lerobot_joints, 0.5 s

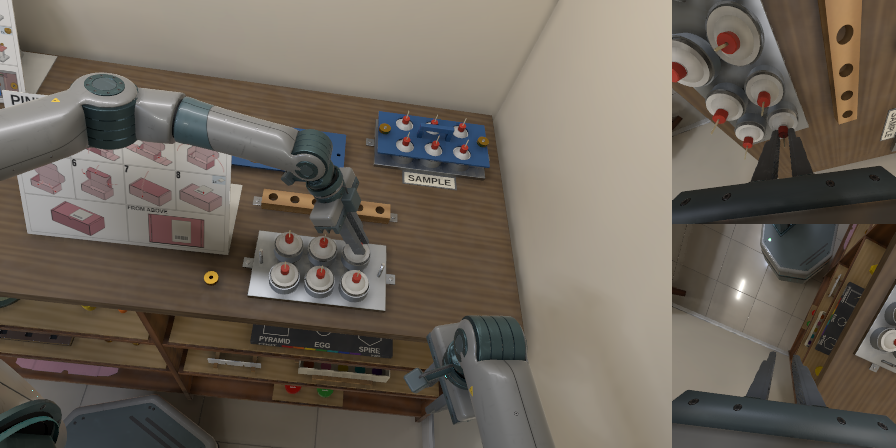R joints 99 79 -108 114 -92 81 -100, 477 -492 132, 0 0 -100, 71 71 0, 30. L joints 77 -2 -90 63 84 -54 -11, 687 -232 76, 13 -48 -87, 97 26 0, 16. Torso joints 786. Base. Camera 171 -388 950, 50 22 -84, 55 -83 12
{"right_j1.pos": 98.8, "right_j2.pos": 79.2, "right_j3.pos": -107.9, "right_j4.pos": 114.3, "right_j5.pos": -92.4, "right_j6.pos": 80.7, "right_j7.pos": -99.9, "right_grip.pos": 24, "left_j1.pos": 76.9, "left_j2.pos": -2.4, "left_j3.pos": -90.5, "left_j4.pos": 63.1, "left_j5.pos": 83.5, "left_j6.pos": -54.5, "left_j7.pos": -10.8, "left_grip.pos": 12, "t1.pos": 786.0, "forward.pos": 0.0, "left.pos": 0.0, "turn_left.pos": 0.0}

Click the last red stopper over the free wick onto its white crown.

{"right_j1.pos": 98.7, "right_j2.pos": 78.9, "right_j3.pos": -107.9, "right_j4.pos": 113.7, "right_j5.pos": -92.2, "right_j6.pos": 80.6, "right_j7.pos": -100.3, "right_grip.pos": 24, "left_j1.pos": 75.4, "left_j2.pos": -3.2, "left_j3.pos": -90.5, "left_j4.pos": 60.8, "left_j5.pos": 83.3, "left_j6.pos": -53.7, "left_j7.pos": -12.5, "left_grip.pos": 0, "t1.pos": 785.6, "forward.pos": -0.1, "left.pos": 0.1, "turn_left.pos": 0.0}
